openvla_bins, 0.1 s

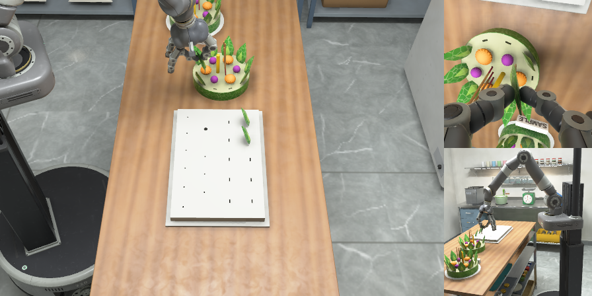R -74 -295 1610, 17 41 90, -98 15 12, 3, tips 0 -16 176, 30 95 176, 0 10 178, -30 101 174. Base. Camera 1293, 1 -60 -80

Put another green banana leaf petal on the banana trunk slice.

122 122 142 128 128 127 0 128 128 128 128 128 128 128 128 128 128 128 128 128 128 128
